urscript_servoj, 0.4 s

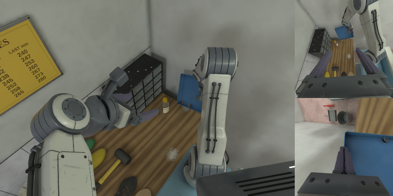R joints 57 34 112 -39 43 67, 406 -575 278, -38 -20 -90, 93 -9 -37, 2. L joints -34 -15 99 38 67 121, 491 -123 695, 7 -73 -68, -100 -7 -3, 80. Torso joints 962. Camera 274 71 1087, 43 -44 -78, -77 -64 -6
servoj([1.0018, 0.5912, 1.9602, -0.6797, 0.7488, 1.1629]) # right
rq_move(247) # right
servoj([-0.5882, -0.2642, 1.7280, 0.6676, 1.1743, 2.1089]) # left
rq_move(0) # left
set_torso([0.962])

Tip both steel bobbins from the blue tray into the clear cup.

servoj([0.9795, 0.7010, 1.8920, -1.1634, 0.7835, 1.4673]) # right
rq_move(255) # right
